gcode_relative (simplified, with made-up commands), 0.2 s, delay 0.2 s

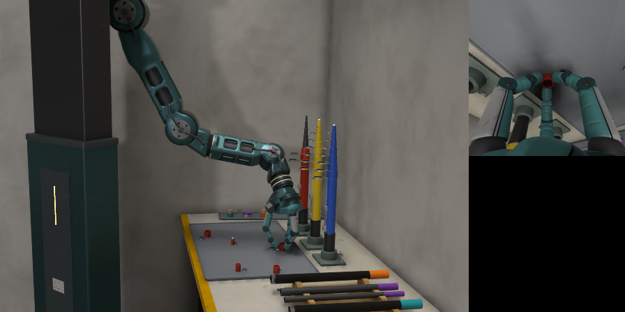R 296 -380 25, 0 0 -100, 39 92 0, 20, tips 0 -17 153, 17 10 153, -16 9 153. Base. Camera -1062 -1232 548, 79 59 -17, 61 -80 1

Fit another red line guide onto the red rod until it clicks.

G91 G1 X0.1 Y-0.2 Z3.6 A0.0 B0.0 C0.0 S15.6
M100 (thumb) 0.0 2.5 -0.2
M100 (index) -1.9 -1.5 -1.7
M100 (middle) 3.7 -1.9 -2.2
